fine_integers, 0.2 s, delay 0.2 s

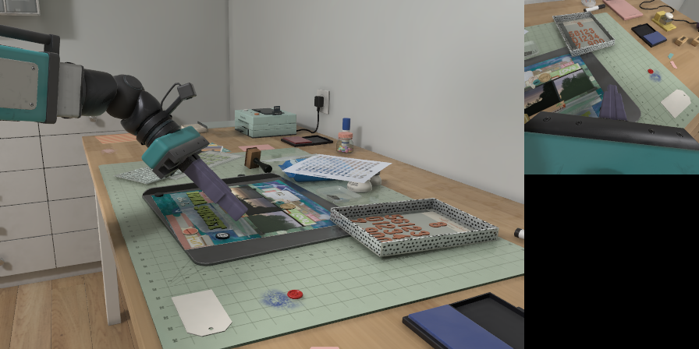R 377 540 65, 74 8 -67, 11 -99 0, 0. Camera 698 -136 336, -37 89 -27, 93 38 0
37719,54005,6542,-28320,-1525,-12537,0

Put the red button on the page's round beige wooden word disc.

45551,49030,7325,-28728,325,-12855,4000
